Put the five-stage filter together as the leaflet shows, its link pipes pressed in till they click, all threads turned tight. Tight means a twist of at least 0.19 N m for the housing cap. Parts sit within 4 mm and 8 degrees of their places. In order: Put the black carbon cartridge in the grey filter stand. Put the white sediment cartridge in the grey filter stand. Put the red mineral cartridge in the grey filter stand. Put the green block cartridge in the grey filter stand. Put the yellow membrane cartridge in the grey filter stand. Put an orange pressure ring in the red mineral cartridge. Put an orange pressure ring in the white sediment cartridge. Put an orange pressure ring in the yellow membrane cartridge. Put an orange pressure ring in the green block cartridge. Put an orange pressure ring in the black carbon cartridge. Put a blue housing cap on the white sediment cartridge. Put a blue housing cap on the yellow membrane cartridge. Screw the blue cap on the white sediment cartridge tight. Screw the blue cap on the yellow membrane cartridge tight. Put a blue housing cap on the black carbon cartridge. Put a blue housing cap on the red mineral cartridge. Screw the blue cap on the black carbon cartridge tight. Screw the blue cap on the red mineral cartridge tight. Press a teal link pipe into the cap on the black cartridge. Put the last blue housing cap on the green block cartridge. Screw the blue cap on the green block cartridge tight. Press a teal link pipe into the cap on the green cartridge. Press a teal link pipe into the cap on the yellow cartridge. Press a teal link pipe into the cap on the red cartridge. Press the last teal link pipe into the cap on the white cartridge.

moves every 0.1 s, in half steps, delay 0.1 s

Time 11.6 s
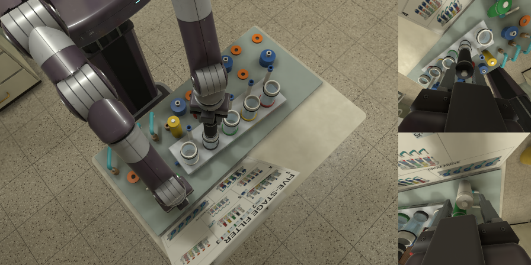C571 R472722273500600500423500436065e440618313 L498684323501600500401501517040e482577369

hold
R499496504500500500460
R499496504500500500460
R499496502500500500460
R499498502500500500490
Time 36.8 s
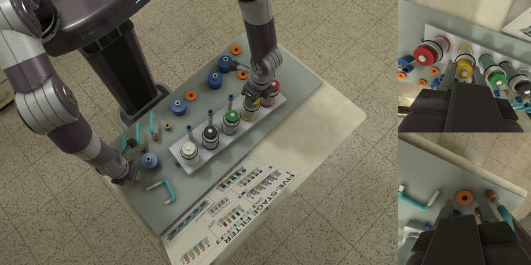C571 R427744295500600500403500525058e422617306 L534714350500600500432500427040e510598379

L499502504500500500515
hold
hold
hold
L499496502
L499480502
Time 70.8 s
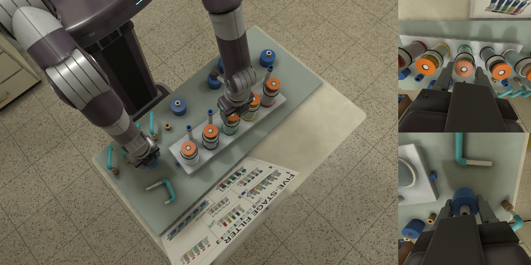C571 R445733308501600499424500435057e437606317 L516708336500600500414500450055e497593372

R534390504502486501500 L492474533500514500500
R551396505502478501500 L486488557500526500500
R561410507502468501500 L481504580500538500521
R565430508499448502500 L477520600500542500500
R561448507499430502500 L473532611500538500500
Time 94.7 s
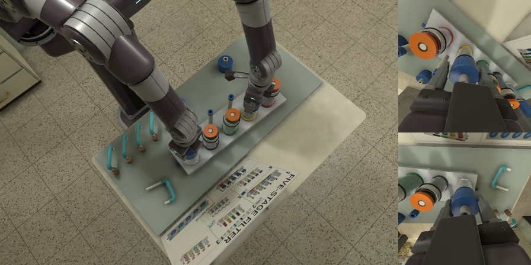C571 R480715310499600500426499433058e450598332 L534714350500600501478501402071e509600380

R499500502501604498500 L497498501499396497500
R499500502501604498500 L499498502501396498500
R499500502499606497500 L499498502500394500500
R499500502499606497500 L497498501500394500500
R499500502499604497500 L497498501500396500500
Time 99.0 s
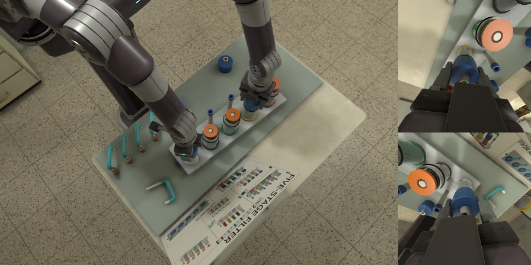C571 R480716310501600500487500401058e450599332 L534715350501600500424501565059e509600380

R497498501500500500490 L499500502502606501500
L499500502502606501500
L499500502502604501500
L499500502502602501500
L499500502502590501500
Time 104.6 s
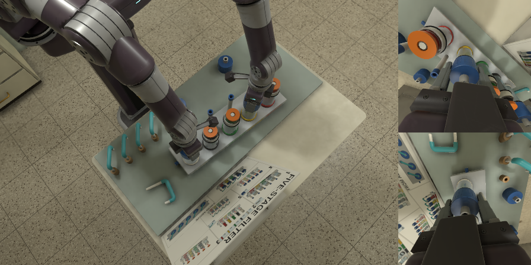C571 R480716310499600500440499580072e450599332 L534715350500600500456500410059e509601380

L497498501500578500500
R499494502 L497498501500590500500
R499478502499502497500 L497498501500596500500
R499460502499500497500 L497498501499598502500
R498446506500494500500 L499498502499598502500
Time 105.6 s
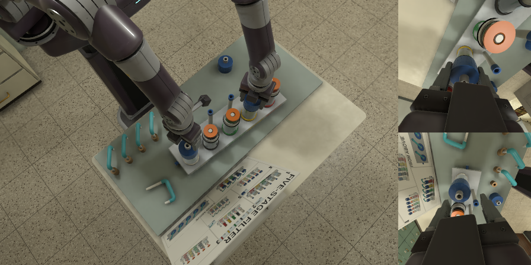C571 R479702316500600499410501543072e447585337 L534716350501600500421501561059e509601380

R489508543500404500500 L499498502501582503500
R488514544502400501500 L499498502501566503500
R491516543499402502500 L499498502501542503500
R489520543499402502500 L499498502501520503500
R488522546500404500500 L499498502501508503500
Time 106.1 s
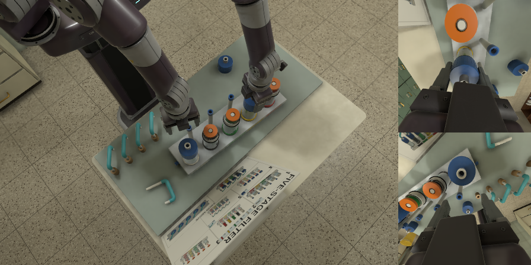C571 R476706328500600500411500454076e449585342 L534716350501600500461501592059e509601380

R486528552500406500500
R485540569500418500500
R479556588500430500500 L499498502502502501500
R478566598500444500500
R476570597500456500500
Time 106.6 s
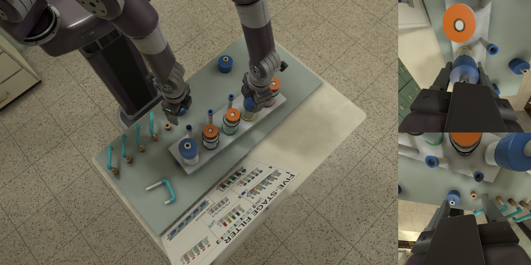C571 R472719348500600500465500406076e455594354 L534716350501600500462501592059e509601380

R479566581500466500500
R483558560501476498500
R492548533501486498500
R496536513
R497518503
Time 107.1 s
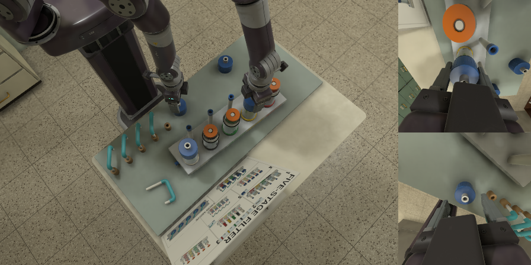C571 R469734361500600500485500401076e458607363 L534716350501600500462501592059e509601380

hold
hold
hold
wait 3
R498514499e513514498 L499498502502500501513
R498530499e523530493
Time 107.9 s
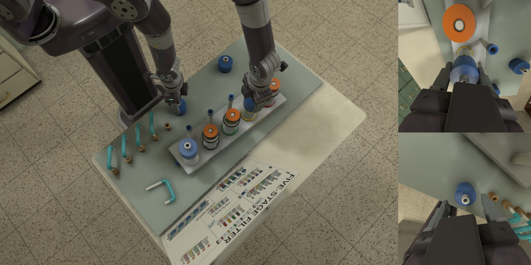C571 R468736361500600500485500401076e460609363 L534716350501600500462500592071e509601380

R498542499
R498546499 L497496501
R496538501 L496480501
R496526501 L495462503
R497512501 L497450503500498500500
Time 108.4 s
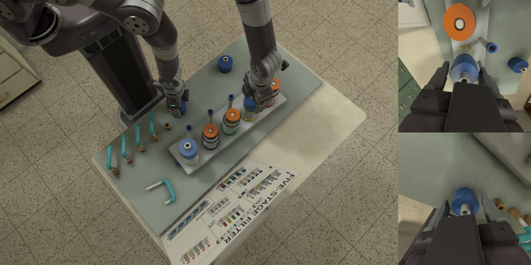C571 R468746361500600500485500401076e461619362 L534712350500600500462500593072e508598380

R497502501500500500460 L501448509500492500500
R498498499500500500460 L507458523500474500500
R498500499500500500460 L513472540500454500505
R499500502500500500490 L519488558500432500500
R499496502500500500490 L525502573500416500500
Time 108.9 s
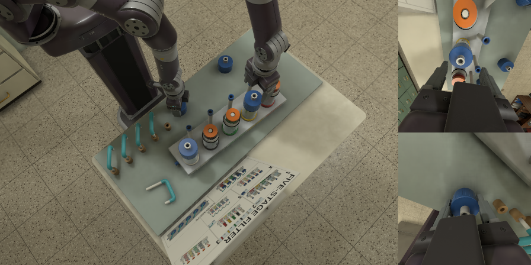C571 R468747361500600500484500401059e461620362 L538703358501600500433501574077e510588386

R500482500500500500490 L527512580502408501500
R499460497 L527518582502406501500
R505432491 L527522580500406500500
R512408481500502500500e483416488 L525526581500406500500
R523400465500504500500 L525528579503406499500
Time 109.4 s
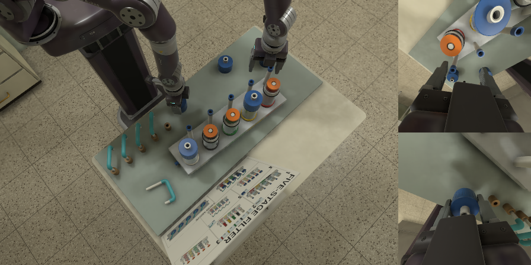C571 R470733359501600500484500401058e460606361 L546709380499600499400499495077e519590398

R534400452500504500500 L525530579503404499500
R544408440 L525534579503406499500
R550418434499492502500 L527538580501406498500
R544436438499460502500 L527544580501408498500
R537450449497430501500 L526550577501414498500
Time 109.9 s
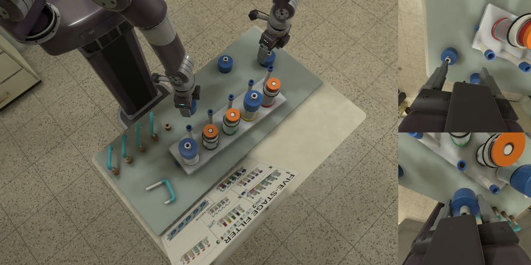C571 R482710344500600501496501400058e456588352 L554719402499600500442499418077e528598412

R532462458497414501500 L519554558501432498500
R527468462498408499500 L512552542503452499500
R523474465500408500500 L506544521503476499500
R523476465500408500500 L500534506501492498500
R523478465498406499500 L498518499
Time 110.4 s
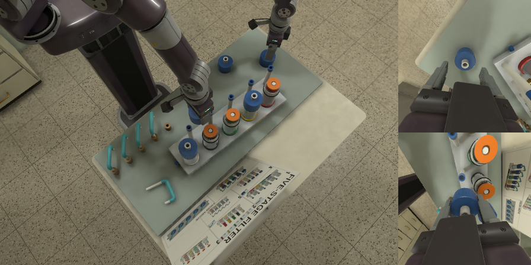C571 R490702333500600501572501431058e455586347 L558733412499600500478500402077e532611419

R523478465498406499500
R523484467498408499500
R524490470498410499500 L496498501
R519504474498426499500
R512514481501446498500
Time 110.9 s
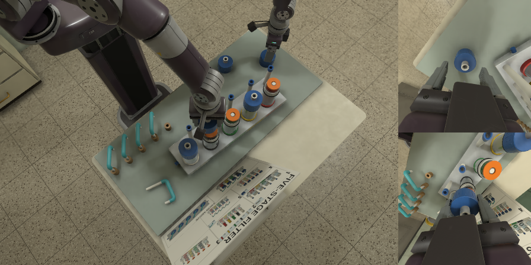C571 R497700325499600500600501507058e456589344 L558734412500600500478500403077e532612419

R506522489501470498500
R499524496
R496514501
hold
R497498501
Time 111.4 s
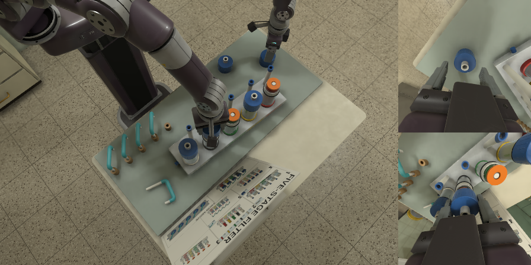C571 R498704323500600500598500520058e457594343 L558734412500600500478500403077e532612419

hold
hold
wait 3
R496498501
R494498500
hold
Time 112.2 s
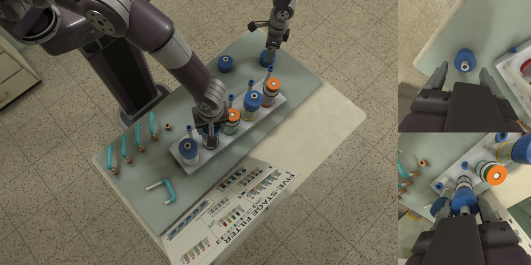C571 R498705323500600500598500520058e457594342 L558734412500600500478500403077e532612419

hold
hold
R497512501 L500512500
R497526503 L501530498
R497530503 L501542498
R497528501 L498546499
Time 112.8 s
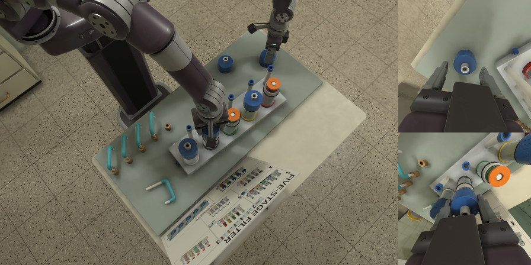C571 R498708324500600500598500520058e457598342 L558738411500600500478500403077e532618419

R496522501 L496538501
R496516501500504500500 L496526501
R496506499500528500500 L498512499
R496502501501558498500 L498502499501500498460
R496502501501584498500 L498498499501500498460
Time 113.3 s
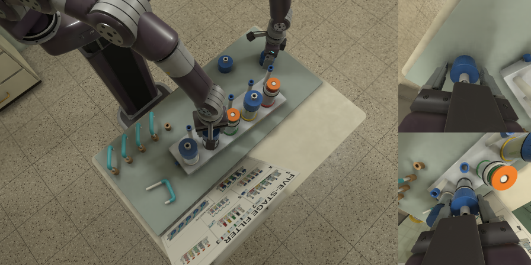C571 R498713324500600500600500505058e458601342 L559746411500600500478500403077e531625419

R496502501501602498500 L496498501500500500460
R496502501501610498500 L496498501500500500490
R496502501501610498500 L497494501500500500490
R494502500501610498500 L497478501498500499490
R494502500501610498500 L499456497498498499500
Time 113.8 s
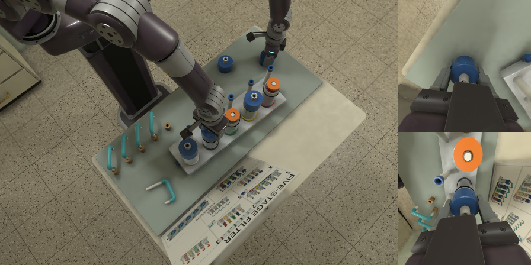C571 R498713324499600500561500421058e458601342 L559746412500600500478500403059e532623419

R494502500501608498500 L496426492500494500500
R494502500501608498500 L495400484502486501500
R494502500501610498500 L493390468502470501500
R493502502501610498500 L492390453499456502500
R493502502501610498500 L491400436499438502500
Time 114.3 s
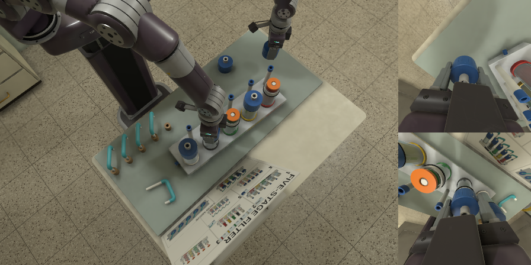C571 R498713324500600500464500407058e458601342 L558723407501600500494500400059e529599414

R493502502501610498500 L489414423499420502500
R493502502501610498500 L487432414499410502500
R495502503501608498500 L486448412500406500500
R495502503501608498500 L486456410500404500500
R495502503501608498500 L488462410498404499500
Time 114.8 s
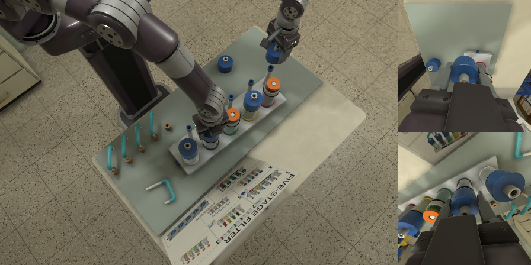C571 R498713323499600500402499483058e458601342 L555704385501600501567500426059e521587402

R495502503501608498500 L489472415498408499500
R495502503501610498500 L487482421498414499500
R495502503501610498500 L489496440498434499500
R497502503501610498500 L493510462500458500500
R497502503499610497500 L496520480500478500500
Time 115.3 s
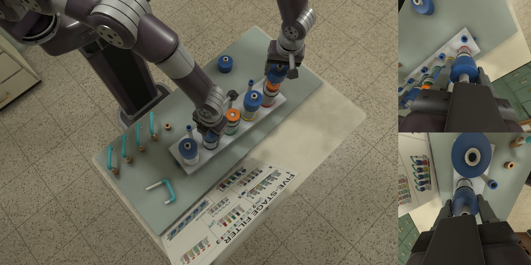C571 R498714323499600500434499575058e458602342 L553700365500600500600500491059e517590392

R497502503499606497500 L495524494
R497502501499592497500 L497516501
R497502501499574497500
R497502501499542497500
R497502501499514497500
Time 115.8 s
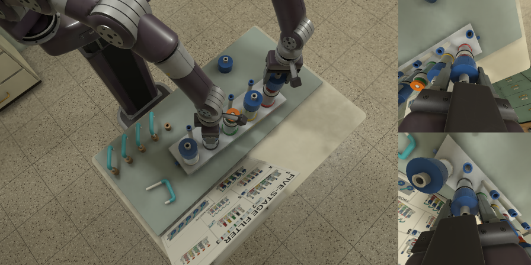C571 R498714324499600500511500599058e458602342 L553704363500600500600500497058e518593391

hold
hold
hold
R497498501500500500500
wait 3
R497498501500500500512 L496512501
R497498501500496500500 L496526501499500497500
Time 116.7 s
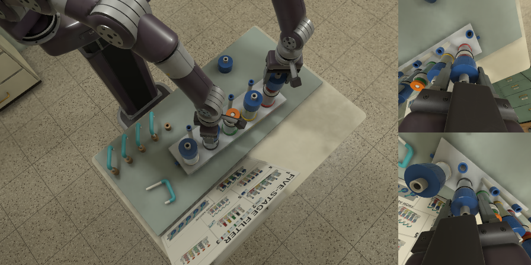C571 R498714324500600500514500599058e458602342 L553704363500600500600500497058e518594391

R497500501498472499500 L497528501
R497502501498442499500 L497526501
R496500501500418500500 L497520501
R496498499500402500500 L496514501500504500500
R496498499500396500500 L496506501500530500500
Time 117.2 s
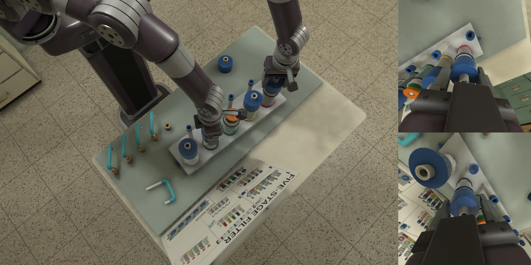C571 R498714324500600500466500594070e458602342 L552712364500600500600500496059e519600390

R496500501500396500500 L497502501500558500500
R497500501500396500500 L497502501500584500500
R498498499500394500500 L496502501500602500500
R498498499500396500500 L496502501500608500500
R497498501500396500500 L496502501500610500500
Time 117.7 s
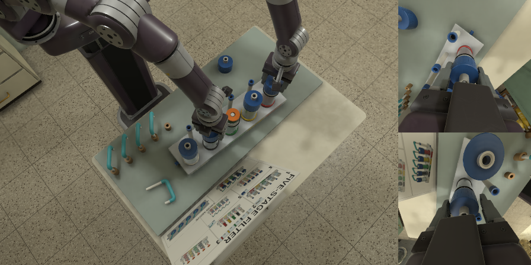C571 R498714324500600500402500522070e458602342 L553712363500600500574500433058e519600390

R497498501500396500500 L496502501500608500500
R497498501498396499500 L496502501500608500500
R496498499497394501500 L495502503500610500500
R496498499499394502500 L495502503500610500500
R497498501500394500500 L495502503502610501500
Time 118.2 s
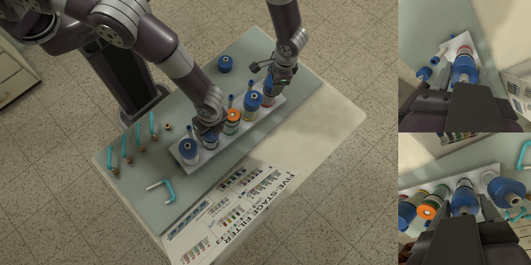C571 R498714324500600500428500430070e458602342 L553712363501600500481500402058e519600390

R497498501500396500500 L495502503502610501500
R497498501500396500500 L495502503502610501500
R497498501498396499500 L495502503502610501500
R497498501497394501500 L496502505502610501500
R497498501499394502500 L496502505502610501500
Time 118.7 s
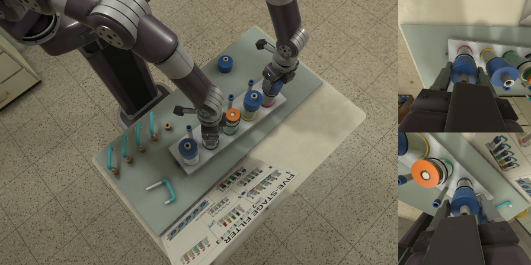C571 R498714324500600500519500402070e458602342 L552712363500600499406500466058e519600390

R498498499500396500500 L496502505502608501500
R497498501500394500500 L496502505502610501500
R497498501498394499500 L497502503502610501500
R497498501498396499500 L499502504500608500500
R497498501500396500500 L499502504500610500500
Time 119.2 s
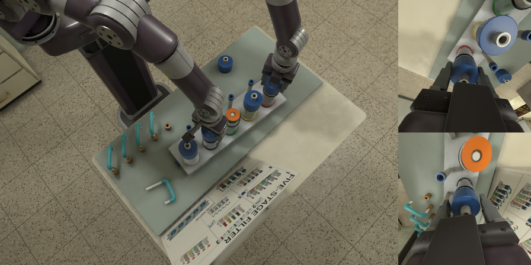C571 R497714324500600500593500463070e458602342 L552713363500600499422500562058e519600390

R500500500500396500500 L499502504501610498500
R500500500498394499500 L499502504501610498500
R497498501498396499500 L499502504500608500500
R497498503500410500500 L499502504500594500500
R499498502500428500500 L499502502501574498500
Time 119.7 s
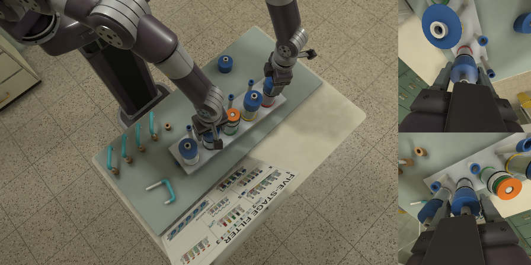C571 R497714324500600500583500556070e458602342 L552713363500600500511500599058e519600390

R500498500500460500500 L499502502500542500500
R497498501500488500500 L499502502500514500500
hold
R498498499500500500460
R500498500500500500460
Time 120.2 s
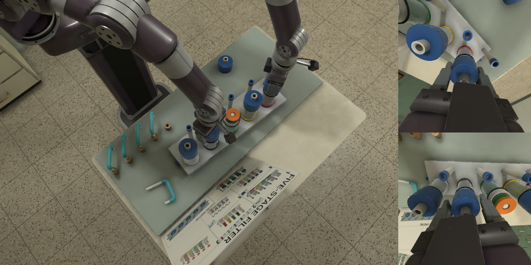C571 R497714324500600500566500575070e458602342 L552713363500600500536500593058e519601390

R499500502500502500460
R497500501500502500490
R497500501500500500490 L499502502500502500512
R496500501500500500490
hold
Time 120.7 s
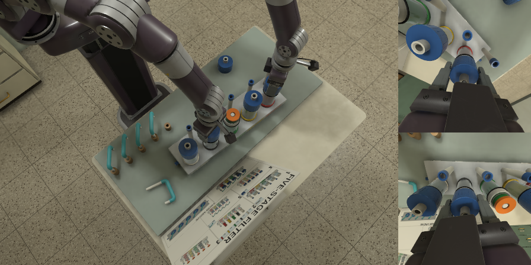C571 R498714324500600500566500575059e458602342 L552713363500600500537500593070e519601390

hold
R497500501500504500500 L496496501501494498500
R497500501500528500500 L496496501501470498500
R497500501500558500500 L496498501500444500500
R496500499500582500500 L497498501500420500500
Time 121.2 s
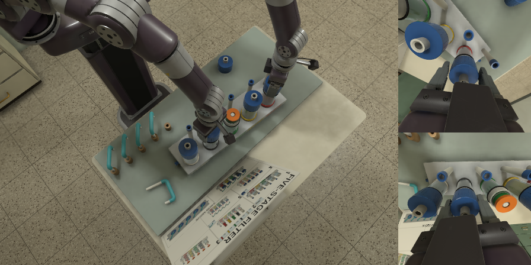C571 R498714324500600500576500565059e458602342 L552713364500600500522500598070e519601390

R496500499500598500500 L498498499500402500500
R496500499500602500500 L498498499500396500500
R496500499500604500500 L496498499500396500500
R496500501500604500500 L496498501501396498500
R496500501501604498500 L496498501501396498500
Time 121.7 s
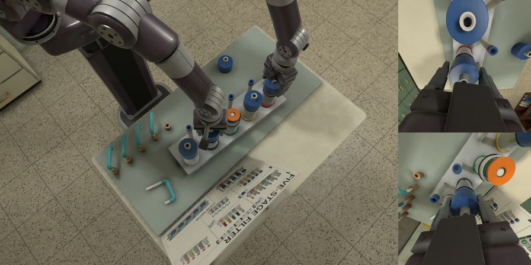C571 R498714324500600500597500477058e458602342 L553713364500600500435500576070e519601390

R496500501501606498500 L496496501500394500500
R494500500501606498500 L496496501500394500500
R494500500501606498500 L497498501500394500500
R494500500501604498500 L496498501500396500500
R494500500501606498500 L496496501500396500500
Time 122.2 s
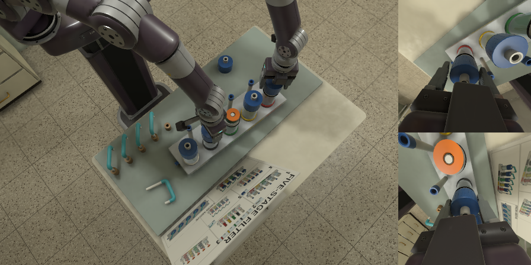C571 R498714324499600500533500406058e458602342 L553714364500600500401500486070e519601390

R494500500501604498500 L496496499500396500500
R493500502501606498500 L496498499500394500500
R493500502501606498500 L496498501500394500500
R493500502501604498500 L496496501501396498500
R495500503501604498500 L497496501501396498500
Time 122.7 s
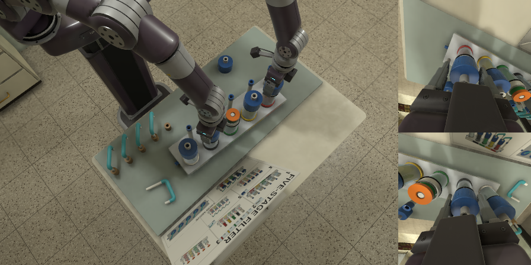C571 R498714323500600500439500421058e458602342 L553713363500600500458500409070e519601390

R495500503501604498500 L496498501500396500500
R495500503501604498500 L496498501498396499500
R495502503501606498500 L497498501498394499500
R495502503501606498500 L497496501500394500500
R495502503501604498500 L497498501500396500500
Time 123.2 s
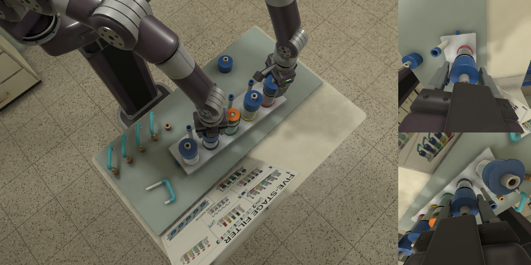C571 R498715323499600500400499508058e458603342 L552713363500600500553500415070e519601391

R495502503501604498500 L497498501501396498500
R497502503501606498500 L496498501501394498500
R497502503501604498500 L496496501500396500500
R497502503499606497500 L497498501500396500500
R497502503499604497500 L498498499501398498500
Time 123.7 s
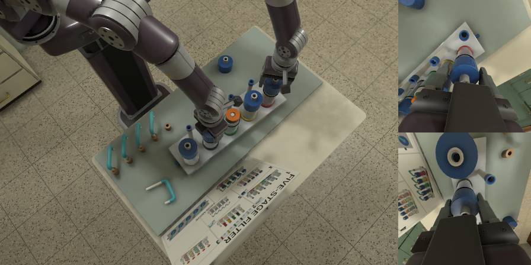C571 R498715324499600500453499588058e458603342 L552713364500600500600500498070e519601391

R497502501499588497500 L498498499501412498500
R497502501499570497500 L497496501498430499500
R497502501499540497500 L497498501498460499500
R497500501499514497500 L497498501500486500500
hold
